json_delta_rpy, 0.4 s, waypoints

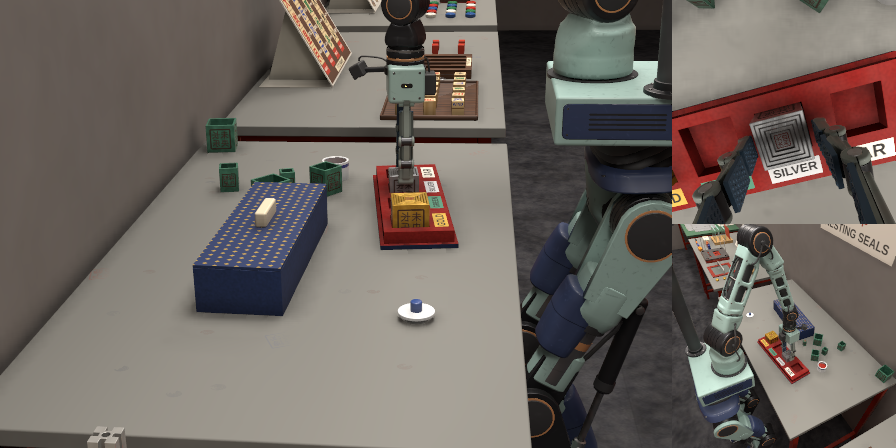R 345 55 67, 1 1 -100, 13 -99 -1, 59. Base. Camera 219 1778 614, 13 -93 -35, -99 -13 -3

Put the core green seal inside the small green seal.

{"arm": {"position": {"x": 39.0, "y": 17.3, "z": 34.3}, "rotation": {"roll": -0.1, "pitch": 0.1, "yaw": -4.9}, "grip": 0.23}, "base": {"forward": -0.1, "left": 0.0, "turn_left": 0.0}}
